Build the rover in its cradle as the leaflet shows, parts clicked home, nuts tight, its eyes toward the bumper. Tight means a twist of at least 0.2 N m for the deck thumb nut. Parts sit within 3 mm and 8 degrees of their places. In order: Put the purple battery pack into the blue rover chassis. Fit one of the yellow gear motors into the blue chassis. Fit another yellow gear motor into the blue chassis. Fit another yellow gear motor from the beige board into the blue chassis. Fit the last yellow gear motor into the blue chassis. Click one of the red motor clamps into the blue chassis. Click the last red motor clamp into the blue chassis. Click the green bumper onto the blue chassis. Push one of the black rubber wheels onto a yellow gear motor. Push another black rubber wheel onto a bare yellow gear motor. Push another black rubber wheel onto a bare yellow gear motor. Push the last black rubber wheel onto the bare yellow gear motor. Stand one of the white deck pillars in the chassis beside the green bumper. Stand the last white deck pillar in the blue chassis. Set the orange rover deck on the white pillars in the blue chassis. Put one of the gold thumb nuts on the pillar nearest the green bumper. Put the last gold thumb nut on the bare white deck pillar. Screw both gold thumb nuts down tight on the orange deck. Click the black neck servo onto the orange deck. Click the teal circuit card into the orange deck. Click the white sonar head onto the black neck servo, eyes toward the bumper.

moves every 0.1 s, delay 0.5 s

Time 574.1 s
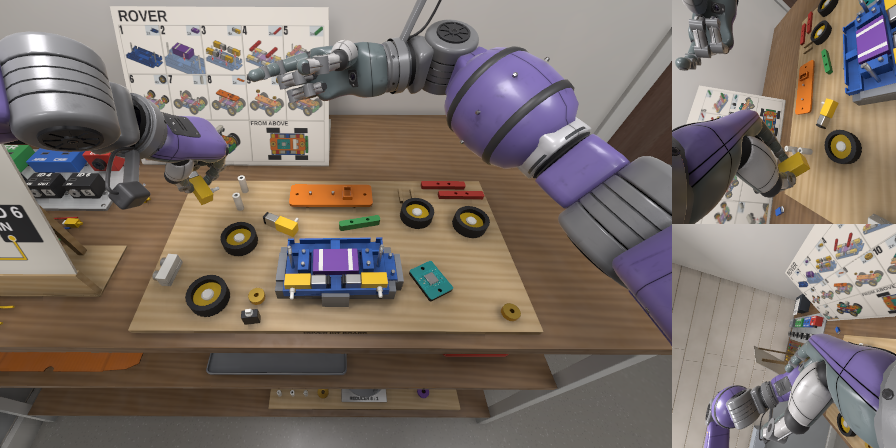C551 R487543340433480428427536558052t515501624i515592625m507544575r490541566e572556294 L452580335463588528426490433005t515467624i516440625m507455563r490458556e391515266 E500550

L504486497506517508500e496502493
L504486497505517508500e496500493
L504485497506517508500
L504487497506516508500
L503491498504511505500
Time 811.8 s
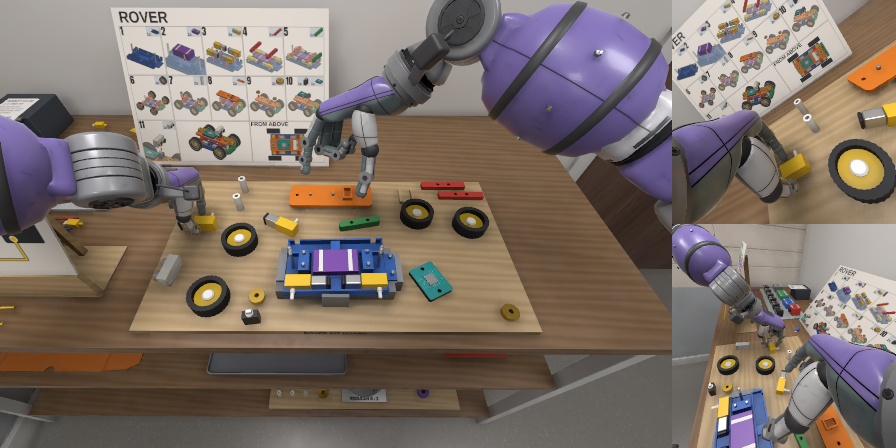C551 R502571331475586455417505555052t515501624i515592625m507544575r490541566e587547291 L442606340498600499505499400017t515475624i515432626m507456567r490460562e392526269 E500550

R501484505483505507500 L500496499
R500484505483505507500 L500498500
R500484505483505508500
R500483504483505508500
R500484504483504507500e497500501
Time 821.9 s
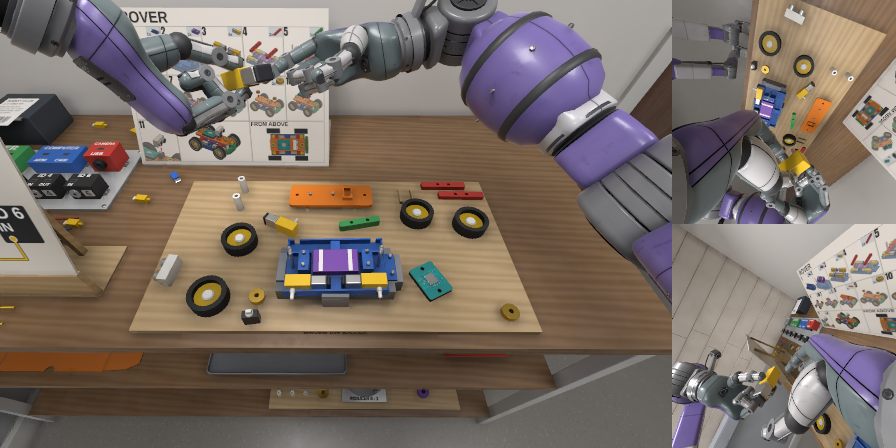C550 R491542337438507422426528561052t515501624i515592625m507544575r490541566e574550295 L477540331567520572486409538005t517467624i516439625m507455563r489457556e387516259 E500550

R503516495517495492500 L499511510487486496500e508494509
R503516495518495492500 L500516509487486496500e508495509
R504516495517495492500 L500518508488486496500e507499509
R503516495517495492500 L501521507488486497500e507499509
R503516495517495493500 L500522508487486496500
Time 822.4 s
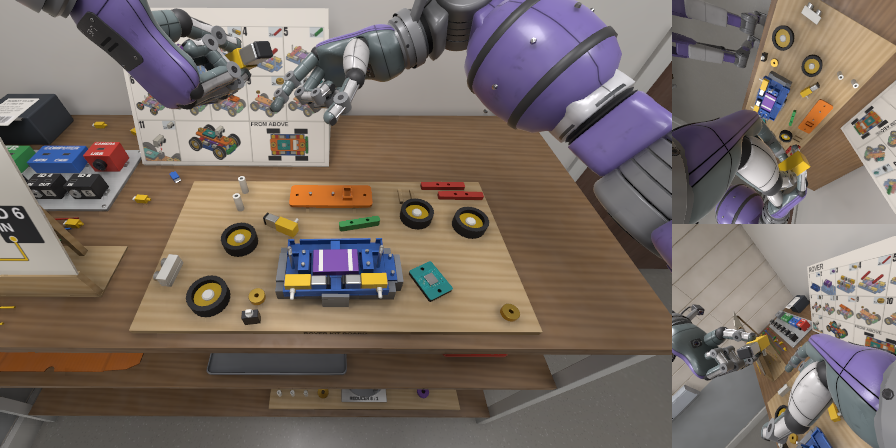C550 R494553334449542425424519562052t515501624i515592625m507544575r490541566e577547296 L476538337554530579474417550005t516467624i516439625m507455563r489457556e392512265 E500550

R503516495517495493500 L500521508487486496500
R503517494517495492500 L500521508487486496500
R503517494517495492500 L500521508487486496500
R504517494517495492500 L500521508487486496500
R504517494517495492500 L500522508487486497500
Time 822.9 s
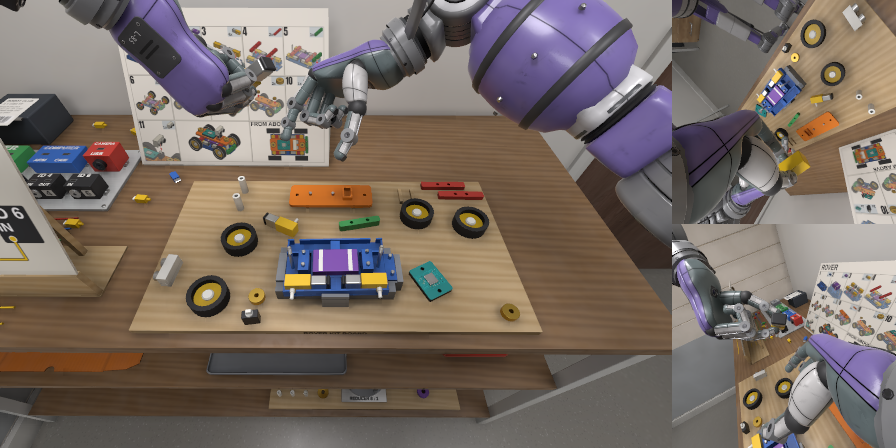C551 R496562332464570439420511559052t515501624i515592625m507544575r490541566e581546294 L475547342536545582454432558005t516467624i516439625m507455563r489457556e396510269 E500550

R504516493517495493500e511497495 L500521508488486497500e509502510
R504517492517495493500 L500521508488486496500e509503510
R504516493517495492500 L499520509488487496500e509504510
R505517493517495492500 L500521509487487496500
R505517493516495493500 L500522509487486496500
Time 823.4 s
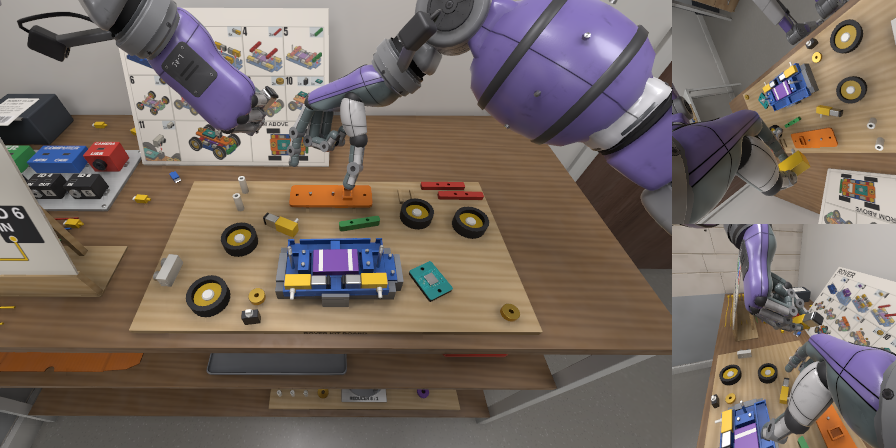C551 R499572330480590461416505554052t515501624i515592625m507544575r490541566e586546292 L474559346520562576435451558005t516467624i516439625m507455563r489457556e400513275 E500550

R504519493512496494500 L500522509487486496500
R502518496508497496500 L499521509488486496500
R501513498504499498500 L499522509488486496500
L499521509488486496500
L499521510487486496500e513509511
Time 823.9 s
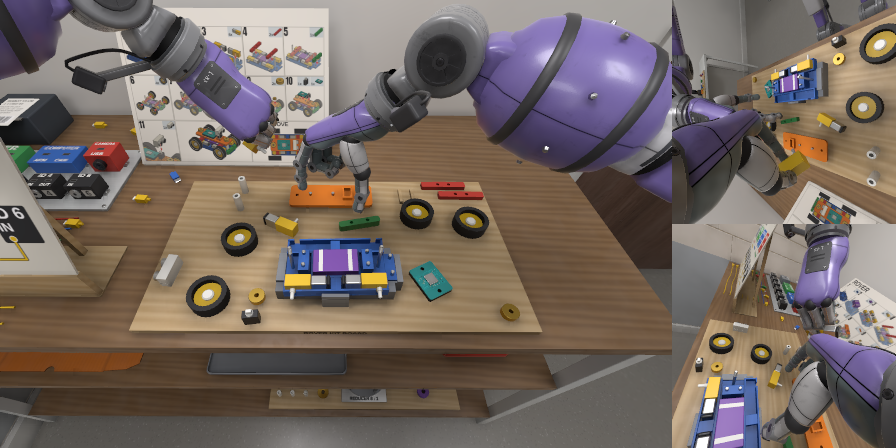C550 R502581328495599490412501547052t515501624i515592625m507544575r490541566e592546289 L474571350507578562419468549005t516467624i516439625m507455563r489457556e405516281 E500550

L499522510487486496500
L499522511487486497500
L498522511487486497500
L498521512487486496500
L498521512488486496500
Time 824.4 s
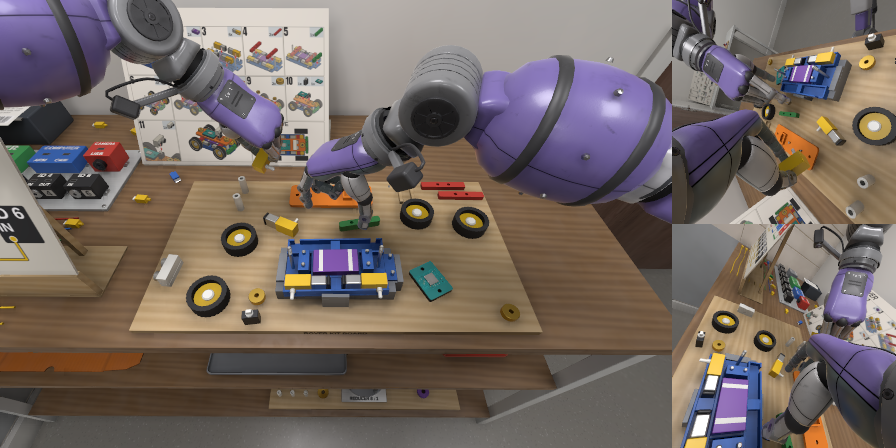C551 R503587326500600500410500544052t515501624i515592625m507544575r490541566e593547288 L473583354500590544407484532005t516467624i516439625m507455563r489457556e411521286 E500550

L498520513488486496500i505528487
L498520512488487497500
L499521509491490498500
L499521506494493498500
L499513503
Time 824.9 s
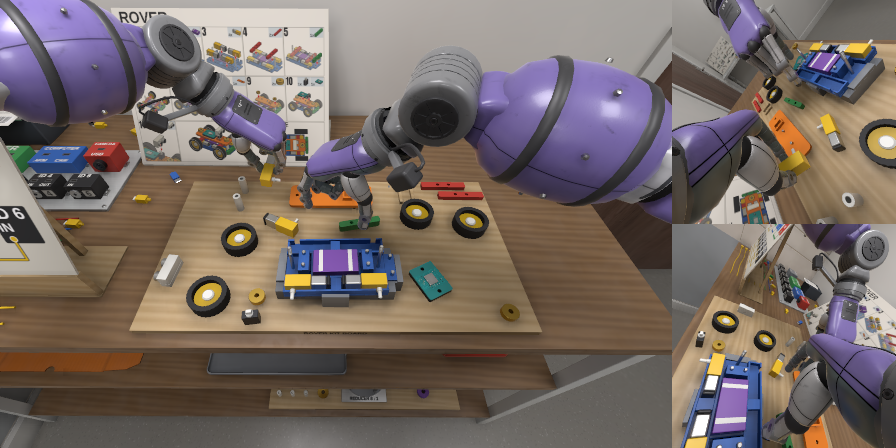C551 R503587326500600500410500544052t515501624i515592625m507544575r490541566e593547288 L472595359498598520401496510005t516467624i516439625m507455563r489457556e419530292 E500550

L499505501
hold
hold
L502489499500496500500
L504478497500492500500
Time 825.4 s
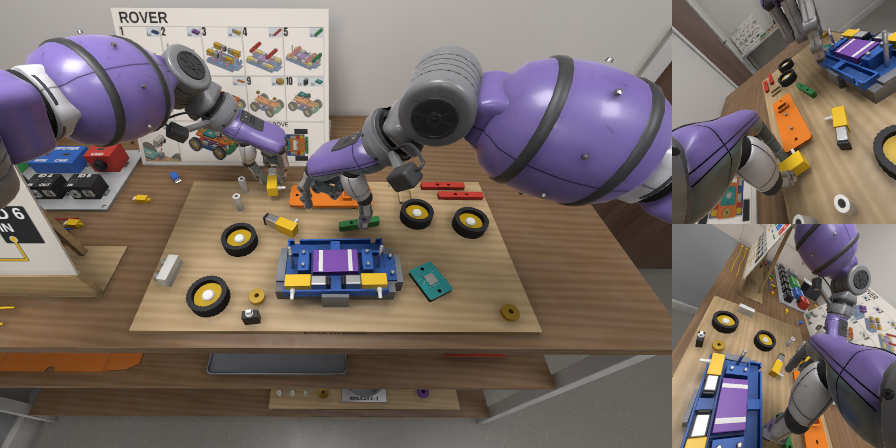C551 R503587326500600500410500544052t515501624i515592625m507544575r490541566e593547288 L472606363501600503400502491005t516467624i515439625m507455562r489457556e427539295 E500550

L507475493500487500500
L509479489500483500500e477472490
L507483487500480499500e477471488
L501486487500480499500e480471487
L494490487500480500500
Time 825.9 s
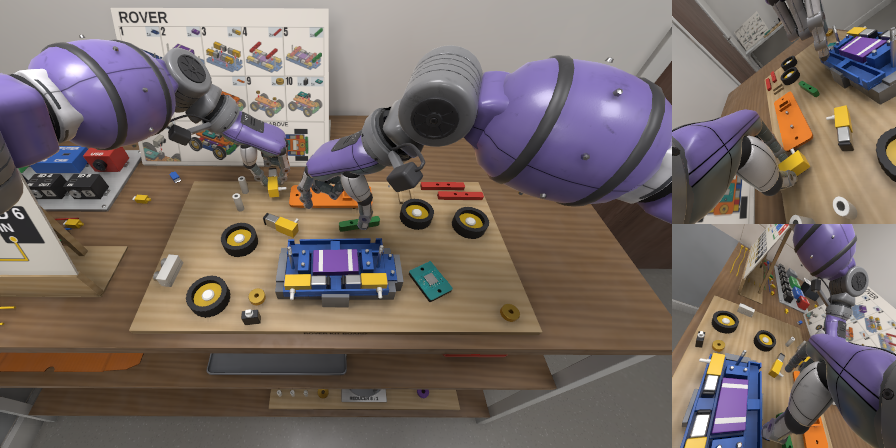C551 R503587326500600500410500544052t515501624i515592625m507544575r490541566e593547288 L472602363501600503401501486005t516467624i515439625m507455562r489457556e424535294 E500550

L489492486500480500500
L485497485499480499500e483482485
L482497485499480499500e482484483
L481498485499480500500e484485483
L481497485500480500500e486486484
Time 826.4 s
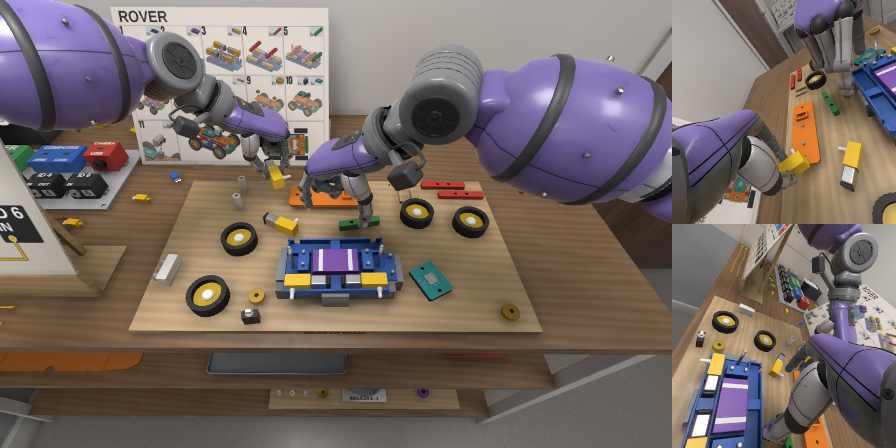C551 R503587326500600500410500544052t515501624i515592625m507544575r490541566e593547288 L474593357500600504411502454005t516467624i515439625m507455562r489457556e413520288 E500550

L481500486500480500500t501474489e484495484
L481502488500480500500e481506484
L480506490499480500500e480517485
L480508492500480500500e480523485
L479510493500479500500e483524487
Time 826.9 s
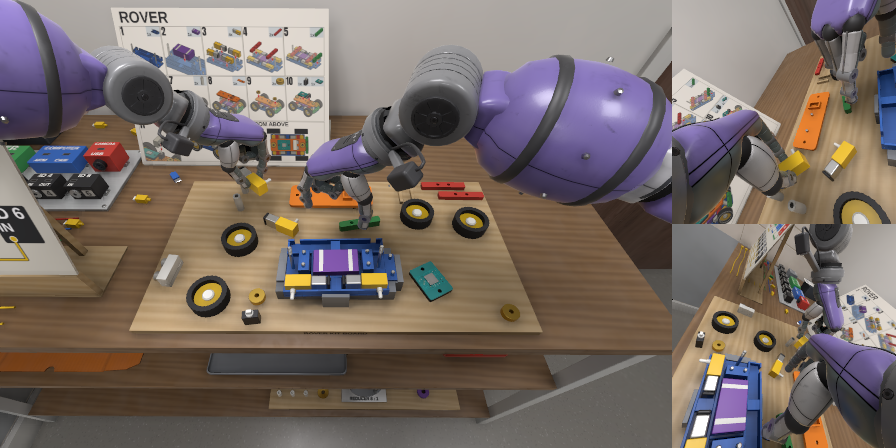C551 R503587326500600500410500544052t515501624i515592625m507544575r490541566e593547288 L465592348499600503433502426005t516467624i515439625m507455562r489457556e405511279 E500550

L479511494500479500500
L480512495500480500500
L480513494500480500500
L480512494500480500500
L481514494500481500500
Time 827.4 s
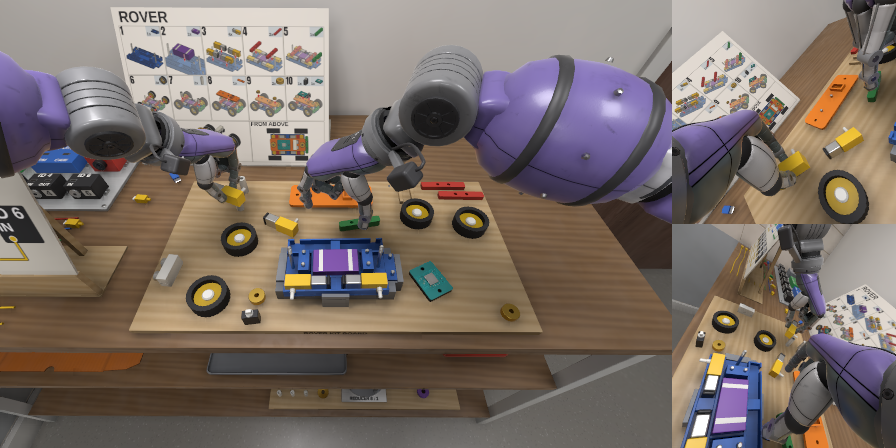C551 R503587326500600500410500544052t515501624i515592625m507544575r490541566e593547288 L454595343499600502464502407005t516467624i515439625m507455562r489457556e395519271 E500550

L485516496500485500500
L490517497500490500500
L495511499
L498504500500499501500e501498502
L500500500
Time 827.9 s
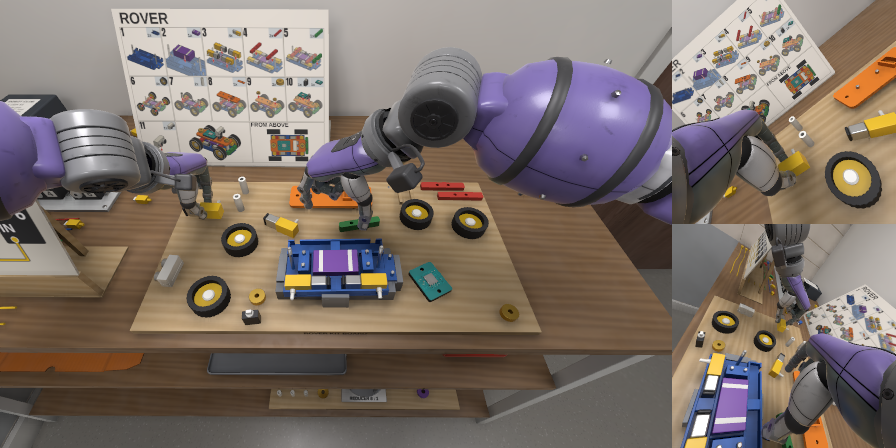C551 R503588327500600500410500544052t515501624i515592625m507544575r490541566e593548288 L445601340498600502496502400005t516467624i515439625m507455562r489457556e392525268 E500550

hold
hold
L500501500500499500500
L501503500499498499500
L501504500499498499500
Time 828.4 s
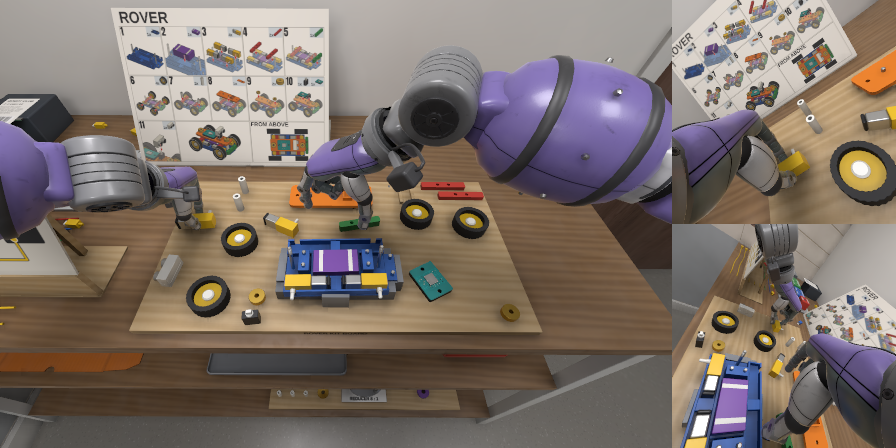C551 R503587326500600500410500544052t515501624i515592625m507544575r490541566e593547288 L441605339498600502508502400005t516467624i515439625m507455562r489457556e392526268 E500550

L501503500499498500500
hold
hold
L500501500
hold
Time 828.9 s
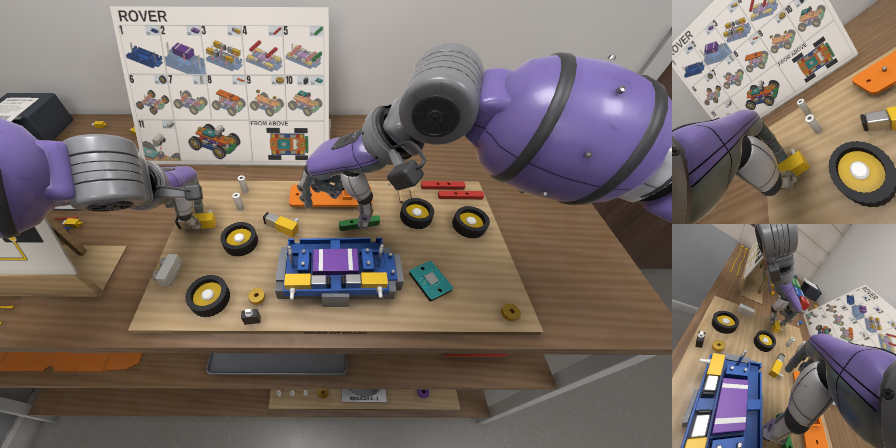C551 R503587326500600500410500544052t515501624i515592625m507544575r490541566e593547288 L442606339499600501511501401005t516467624i515439625m507455562r489457556e392527269 E500550

R500499500499500501500 Lt501480493i504522491
R500494502495501502500 L500499500t500493498i501508498
R500488505490503505500 Lt500501500i500499500
R500484507486504506500 Lt500501500i500499500
R501483508484505507500 L500499500t500501500i500498500
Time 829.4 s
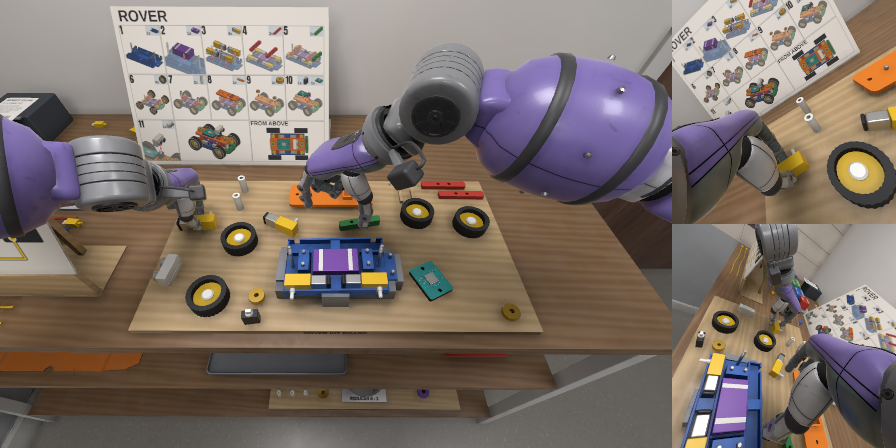C550 R503587326500600500410500544052t515501624i515592625m507544575r490541566e593547288 L442607339498600500512500401005t515467624i515439625m507455562r489457556e393527270 E500550

R500482508483505508500e494495504 Lt500502500i500498500
R500482507483505508500 Lt500506500i500495500m500500502r500501502
R500482507483505508500 L500499500i500495500m500503504r500501505
R500483506483505507500 L500497500t500504500i500497500m500501504
R500482506483505507500 L500493500m499502508r501501505
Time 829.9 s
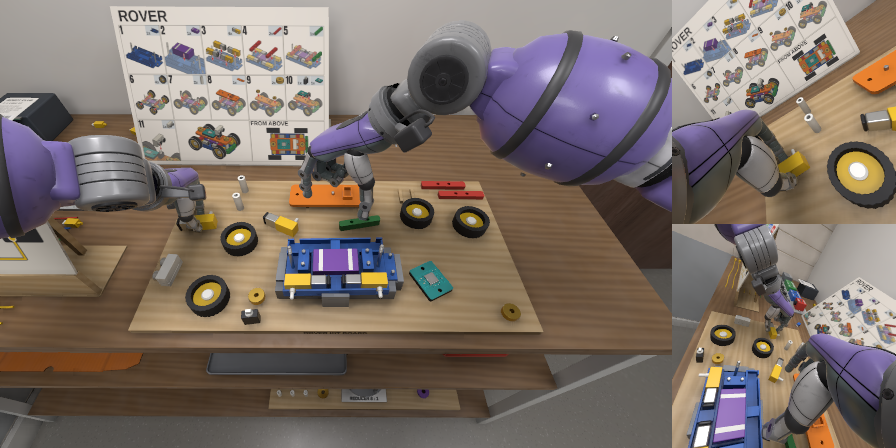C551 R503582328493599485412501548052t515501624i515592625m507544575r490541566e592546289 L442607339498600500512500401008t515469624i515437626m507455562r489457556e393527270 E500550

R501482506483505508500 L500491500500499499500m499500506r501501505
R501483505483505508500 L500490500m500500506r501501505
R501483506483505508500 L500490500500499499500t500501500i500499500m500500502
R500484505484505507500 L500491500m500500502
R500483505483505507500 L500492500
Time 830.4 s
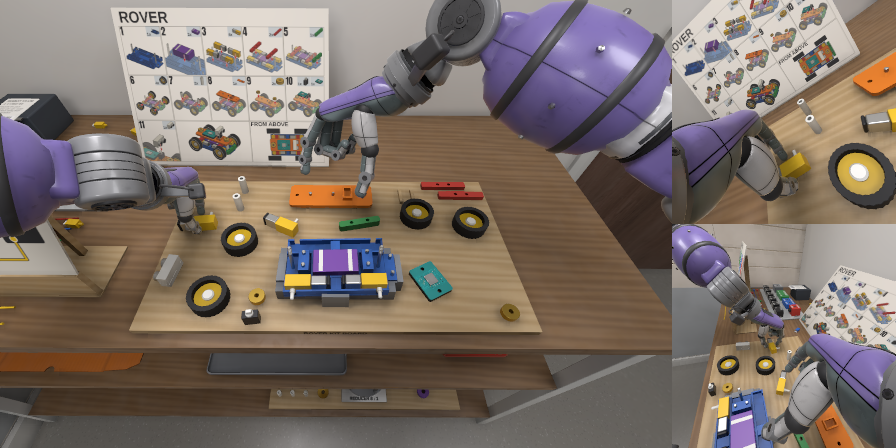C551 R502571331476586454417506555052t515501624i515592625m507544575r490541566e587546291 L442605339498600500511500401016t515475624i515432626m507456567r489459561e393526269 E500550

R500483505483505507500 L500495500500500499500
R500483505483505508500
R500484505483505508500e496500502
R501484504483504508500
R501483504483505508500
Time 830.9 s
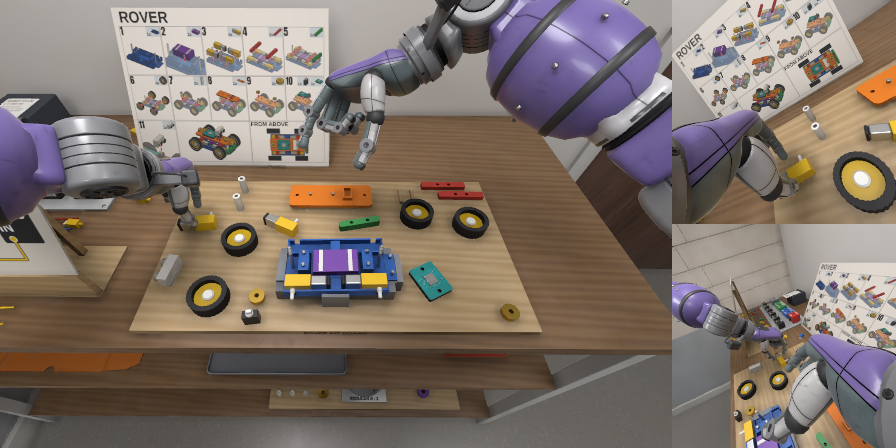C551 R502561333460564434421512560052t515501624i515592625m507544575r490541566e584546293 L442601339500600500513500401017t515475624i515431626m506457573r490460566e392525268 E500550

R500484504483505507500
R500484504483505507500
R500484504483505508500
R500484504483505508500
R499485504483505508500
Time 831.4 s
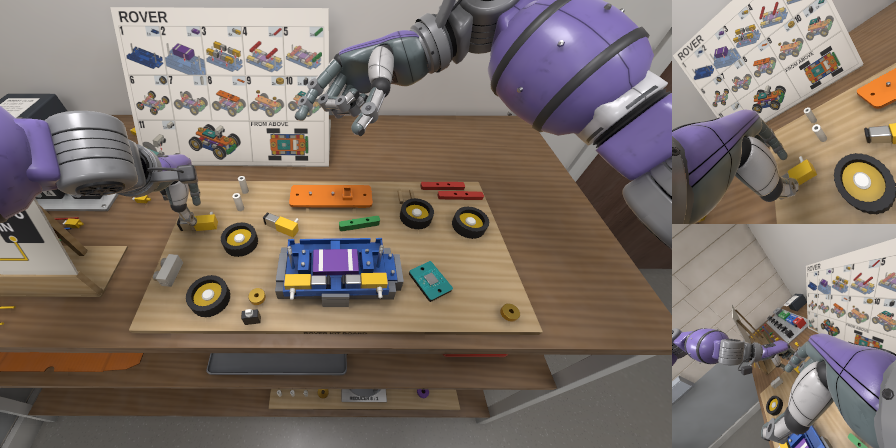C551 R501552334448538423423519561052t515501624i515592625m507544575r490541566e582547294 L442600339500600500513500401017t515476624i515431626m506457574r490460566e391525268 E500550

R499488504483505507500
R499493505484504507500
R499499507486504506500
R498503508489503505500
R499504505494502503500
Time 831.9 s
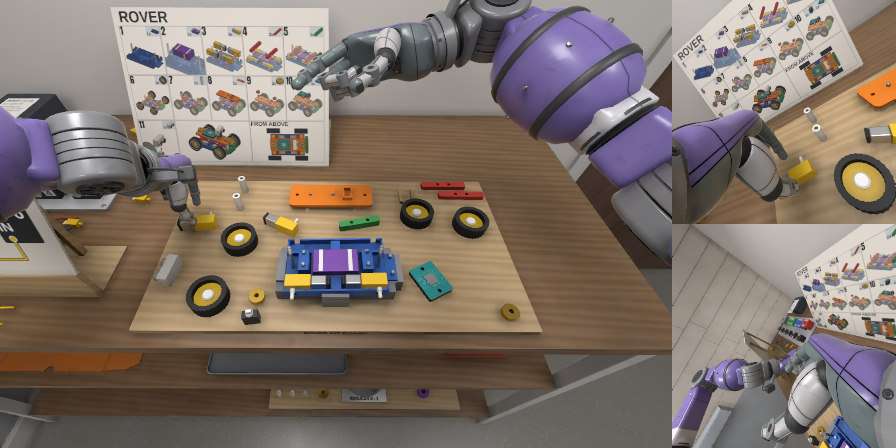C551 R501541337437503422426529561052t515501624i515592625m507544575r490541566e581550293 L442600339500600500513500401017t515476624i515431626m506457574r490460566e391525267 E500550

hold
hold
R500500500500500500500
L500501500
L500507501
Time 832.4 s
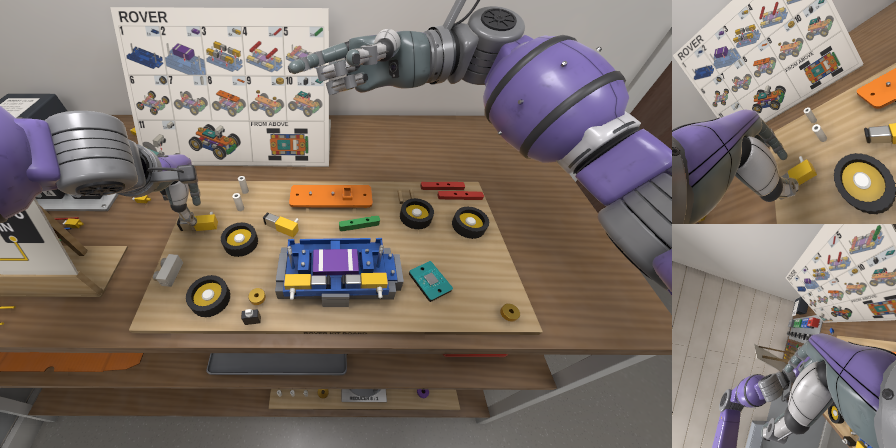C551 R500540340434481428427535558052t515501624i515592625m507544575r490541566e579554292 L442600339500600500513500401017t515476624i515431626m506457574r490460566e391525267 E500550

L500514501500501500500t500497500i500504500
L500517500t500495500i500506500
L499515499t500495500
L500509500t500495500i500506500
Lt500496500i500506500
Lt500496500i500506500
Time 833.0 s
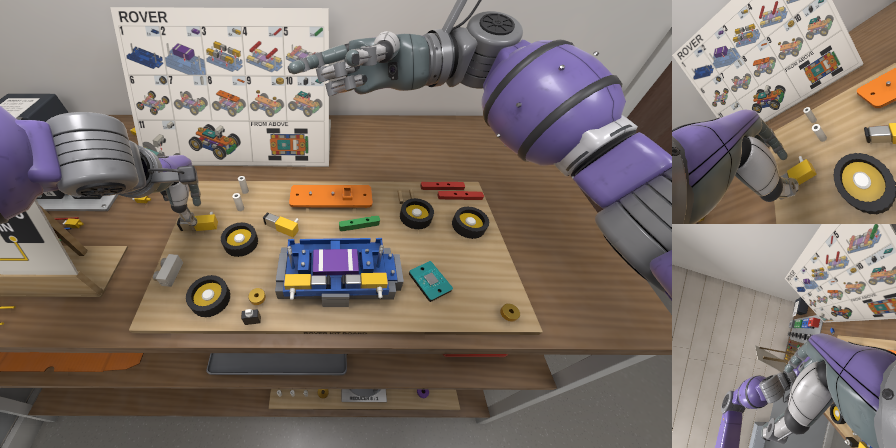C550 R500540340433480428427535558052t515501624i515592625m507544575r490541566e579555292 L442601339500600500513500401017t515476624i515431626m506457574r490460566e392525268 E500550

Lt501496499i501506498
Lt502485495i503516494m500499498r500500498
Lt503475490i505525489m500500497r500500497
R497501500 L500498500500501501500t503471488i505526488m500500497
R485502502 L501489500500503502500i505527488m500500497r500500497e500490500
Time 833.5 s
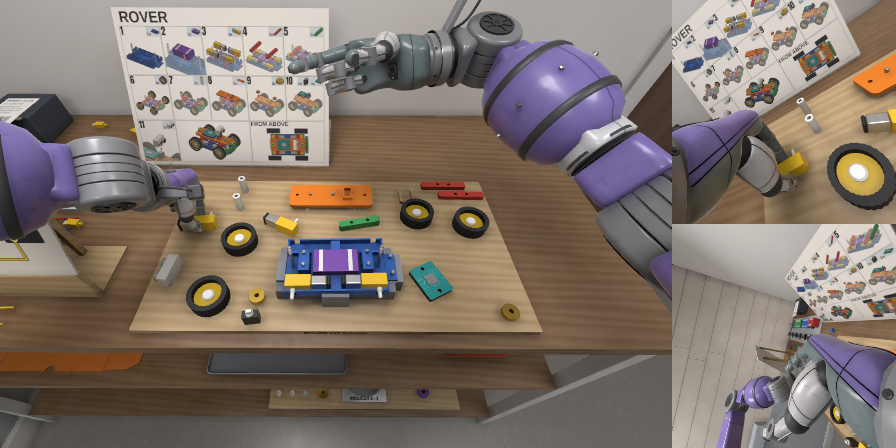C551 R500540340433480428427535558052t515501624i515592625m507544575r490541566e580555292 L442607339500600500512500401007t515470625i515438626m506457574r490460566e392528269 E500550

R473504504 L503481499499507503500m500500497r500500497
R470505501 L506479498499512505500i505527487m500500497
R474505497 L507482498499516507500i505528487m500500497r500500497
R485505497 L509485497498518509500
L509486497498518509500m500500497r500499497
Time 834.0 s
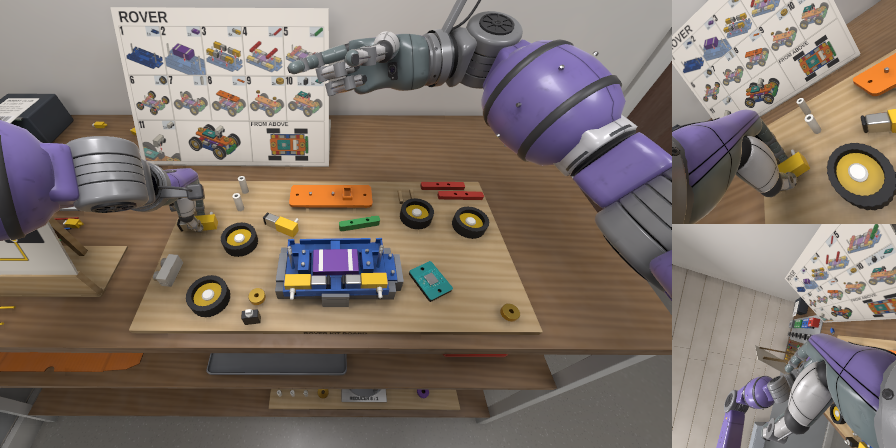C550 R499540340433480428427535558052t515501624i515592625m507544575r490541566e578555293 L442606339499600500511500401005t516468624i516440625m506457571r490459563e392527269 E500550

R500500500 L509486497498518508500
L509486497499518508500e500496500
L508486497499518508500m500499498r499499499
L507486497500518509500
L508487497501518509500
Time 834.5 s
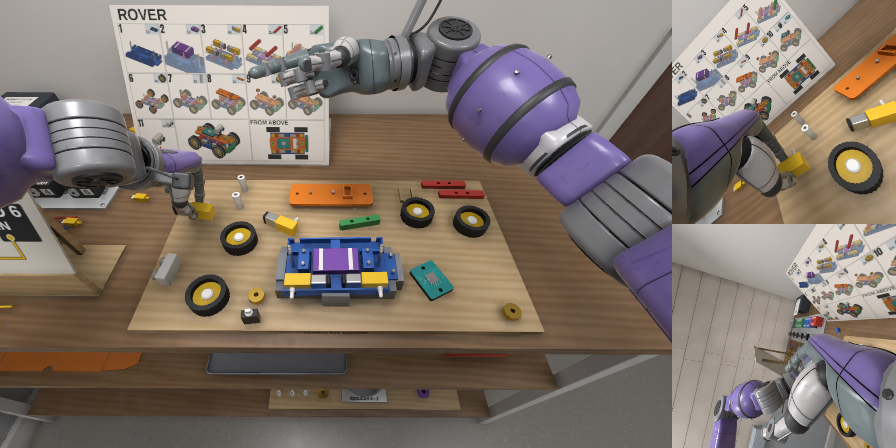C550 R488541340434480428426535558052t515501624i515592625m507544575r490541566e572556295 L444597338490599500489499401005t515468624i516440626m506456567r490459559e393521268 E500550

L508485497502518508500
L507485496504518508500
L506485496505517508500
L505485496506517508500
L505485497506517508500
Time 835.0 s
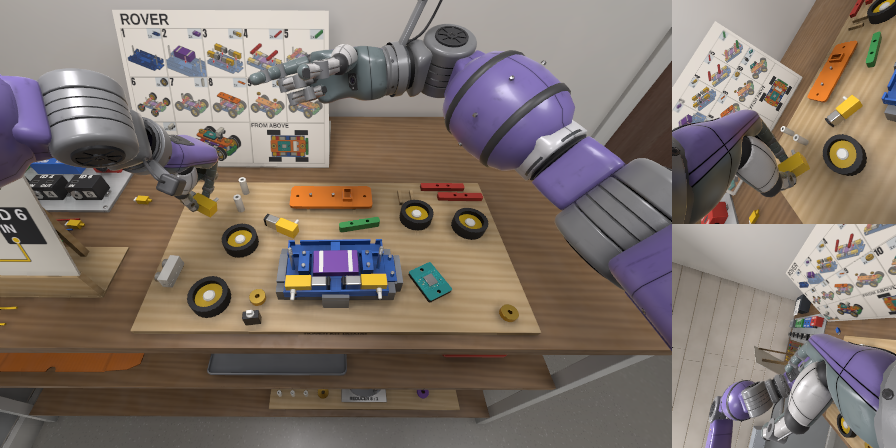C550 R487544340434480428427535558052t515501624i515592625m507544575r490541566e572557294 L448591337475597504458493409005t515468624i516440626m507455564r490458556e393519269 E500550

L506486496505517508500e497501495
L506486496506517509500e497501495
L505486496506517509500e497497494
L505484497506517508500
L505486496505517508500
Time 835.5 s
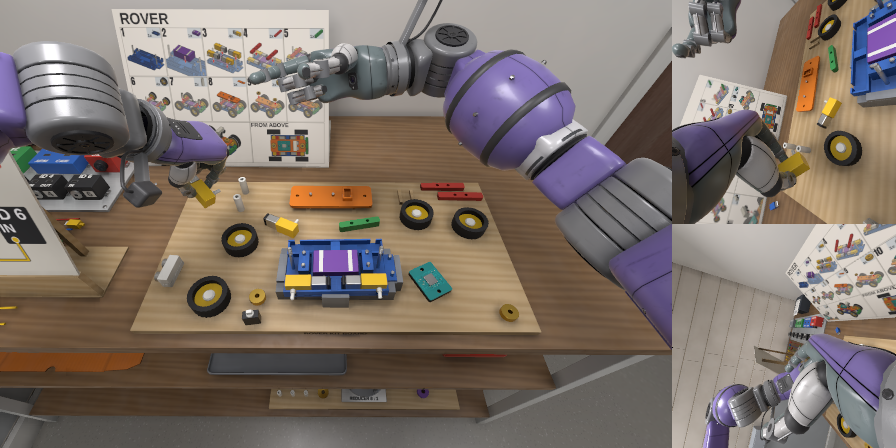C551 R487543340433480428427535558052t515501624i515592625m507544575r490541566e572556294 L451582336463590524431491429005t515468624i516440626m507455564r489458556e392515267 E500550

L505486496506517508500e495503493
L504486497506517508500e495504493
L504486497505517508500
L504485497506517508500
L504487496506516508500
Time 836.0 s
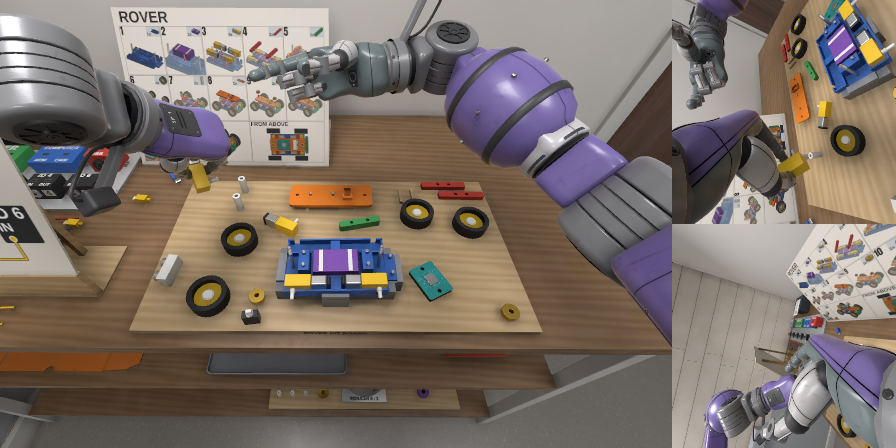C550 R487542340433480428427535558052t515501624i515592625m507544575r490541566e572556294 L454574335461580545414485452005t515468624i516440626m507455564r489458556e391513263 E500550

L502492498503510505500
L501497500501504502500
L500500500
hold
L500499499500500500500
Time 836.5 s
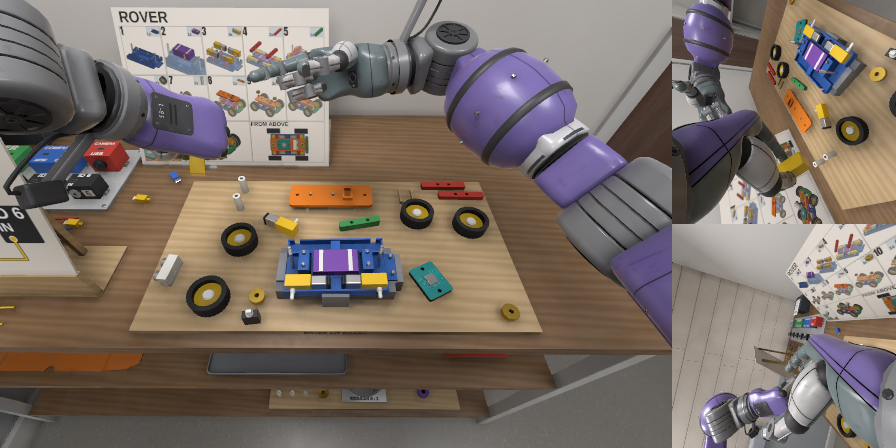C551 R487542340433480428427535558052t515501624i515592625m507544575r490541566e572556294 L457566334467569564406475478005t515468624i516440626m507455563r489458556e388513259 E500550

L501494499502506503500
L503489498505513507500e495506495
L504487497506517508500e495507494
L504487497506517508500
L503485497506517508500
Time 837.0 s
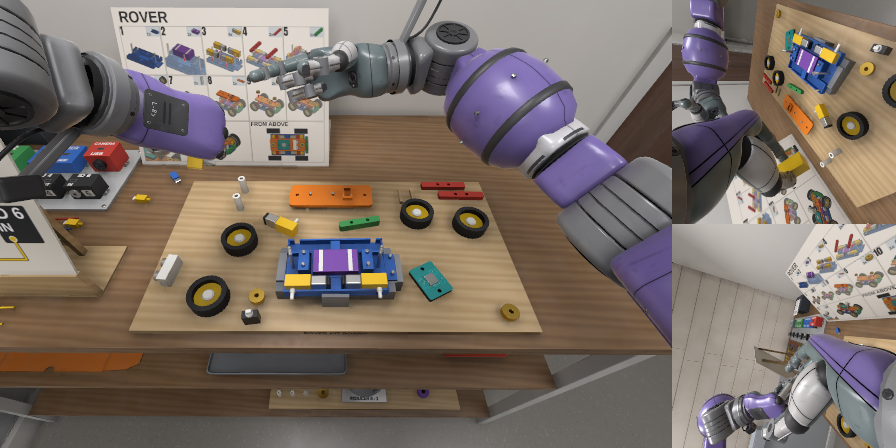C550 R487542340433480428427535558052t515501624i515592625m507544575r490541566e572556294 L457564333469566568405472484005t515468624i516440626m507455563r489458556e388513259 E500550

L503485497506518509500
L504485497506517509500
L504485498506517508500e498503497
L503485498506518508500e498505497
L502486498506517508500e498501496
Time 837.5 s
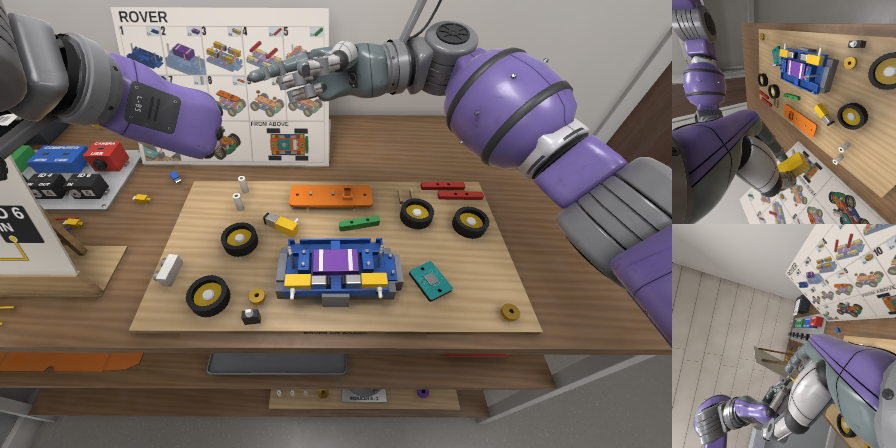C551 R487542340433480428427535558052t515501624i515592625m507544575r490541566e572556294 L459557332481555581409460506005t515468624i516440626m507455563r489458556e386514256 E500550

L503485498506517509500
L504486498506517509500
L504486499506517508500
L503485499506517508500
L502485498506517508500
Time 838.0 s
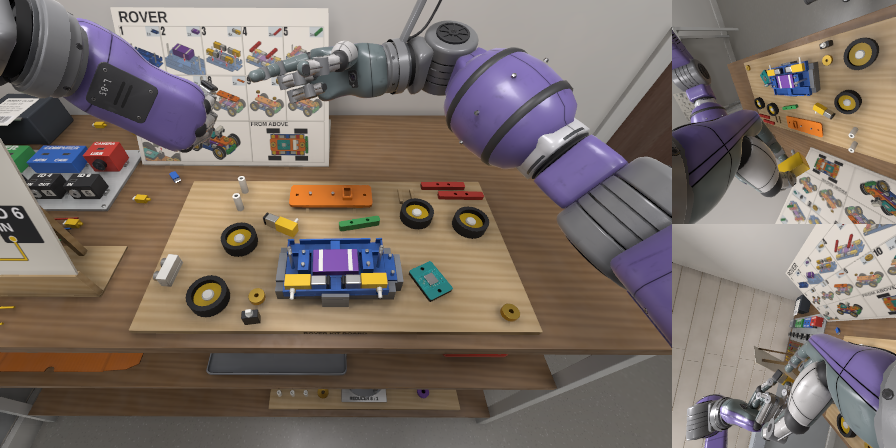C551 R487542340433480428427535558052t515501624i515592625m507544575r490541566e572556294 L462549331501545589421445528005t515468624i516440626m507455563r489458556e385515254 E500550

L503485498506518509500
L504487499506517509500e502501505
L505488499507517508500
L505493499508517507500
L506496498509517506500
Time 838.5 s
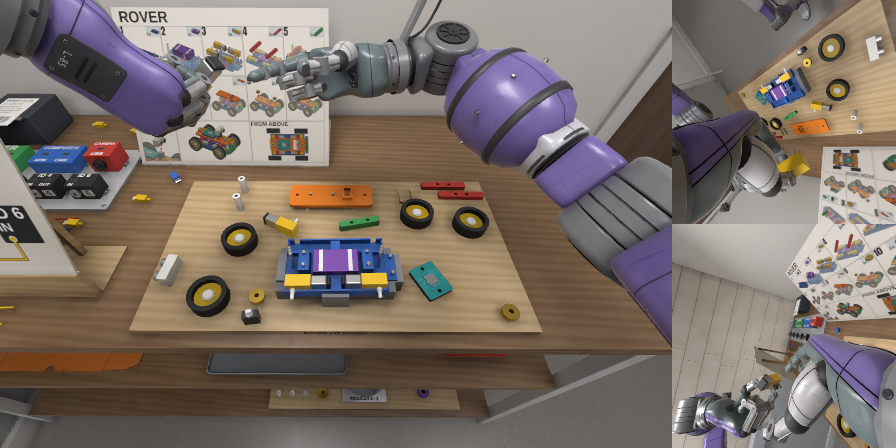C551 R487542340433480428427535558052t515501624i515592625m507544575r490541566e572556294 L464541330523537590442430543005t515468624i516440626m507455563r489458556e385514253 E500550

L508503497509517505500
L509506497510517505500
L510509497510516504500
L511509498510515504500
L513509504507511502500
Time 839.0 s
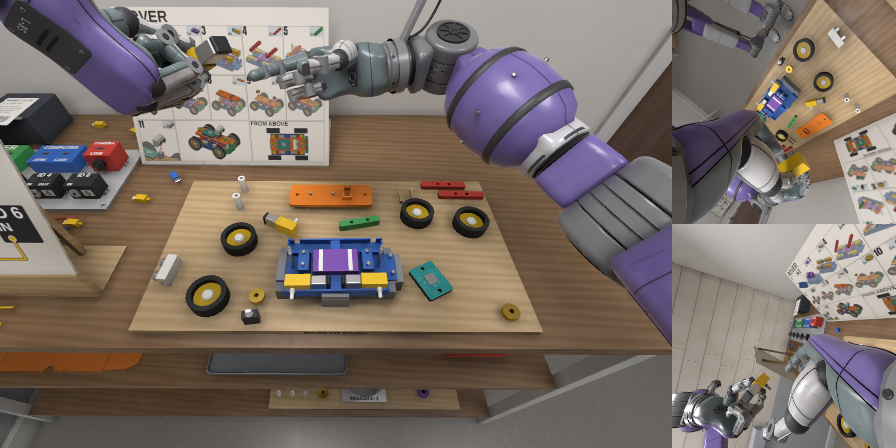C550 R487542340433480428427535558052t515501624i515592625m507544575r490541566e572556294 L468535329546530584467418547005t515468624i516440626m507455563r489458556e386514255 E500550

L515507511504506501500
L510504509
L504501503
L500500500e500496499
hold
